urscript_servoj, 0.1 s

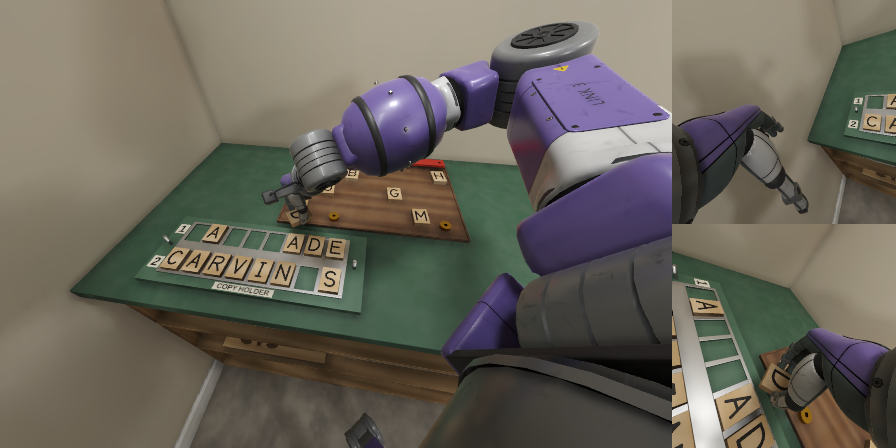R joints 134 60 -121 126 45 -68 90, 498 -228 78, 3 -2 -100, 98 -20 3, 35, tips 15 22 124, 23 71 125, 6 71 125, -10 43 56. L joints 83 39 -16 114 47 -115 30, 525 251 248, 0 0 -100, -100 0 0, 96, tips 15 12 123, 21 -106 124, 4 -106 125, -13 -107 122. Torso joints 416. Base. Head -40 47. Camera 152 -51 446, 52 -44 -73, -64 -76 0
servoj([2.3322, 1.0452, -2.1180, 2.1956, 0.7896, -1.1800, 1.5786]) # right
rq_move(163) # right
set_thumb([0.015, 0.022, 0.124]) # right
set_index([0.023, 0.071, 0.125]) # right
set_middle([0.006, 0.071, 0.125]) # right
set_ring([-0.010, 0.043, 0.056]) # right
servoj([1.4526, 0.6766, -0.2838, 1.9817, 0.8182, -2.0140, 0.5210]) # left
rq_move(0) # left
set_thumb([0.015, 0.012, 0.123]) # left
set_index([0.021, -0.106, 0.124]) # left
set_middle([0.004, -0.106, 0.125]) # left
set_ring([-0.013, -0.107, 0.122]) # left
set_torso([0.416])
set_base([0.000, 0.000, 0.0000])
set_head([-0.7005, 0.8218])

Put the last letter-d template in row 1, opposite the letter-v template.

servoj([2.3240, 1.0103, -2.1172, 2.1374, 0.8095, -0.9729, 1.3492]) # right
rq_move(202) # right
set_thumb([0.017, 0.042, 0.120]) # right
set_index([0.022, 0.062, 0.123]) # right
set_middle([0.006, 0.061, 0.122]) # right
servoj([1.4476, 0.6769, -0.2839, 1.9818, 0.8174, -2.0112, 0.5207]) # left
